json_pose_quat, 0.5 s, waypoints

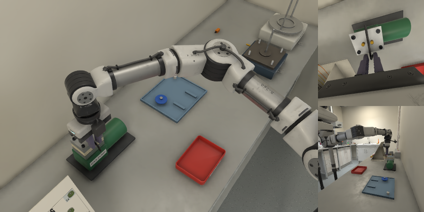R 798 221 141, 0 -1 -100, -8 -100 1, 15. Base. Camera 379 533 866, 36 -55 -75, -82 -57 3
{"arm": {"position": [0.798, 0.221, 0.141], "rotation": [0.004, 0.999, -0.038, -0.001], "gripper": 0.015}, "base": [0.000, 0.000, 0.000]}

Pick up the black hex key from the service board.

{"arm": {"position": [0.798, 0.221, 0.137], "rotation": [0.004, 0.999, -0.038, -0.003]}}
